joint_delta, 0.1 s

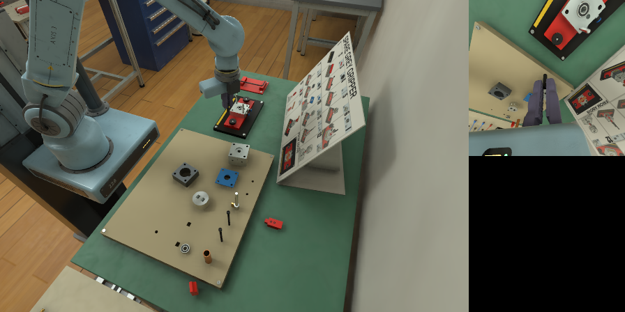R joints -22 25 13 109 -22 55 62, 457 242 124, -1 0 -100, 62 79 -1, 6. Torso joints 522. Base. Camera 712 -303 602, -26 58 -77, 92 38 -2

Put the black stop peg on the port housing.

R458533511433483539572494 B500500500
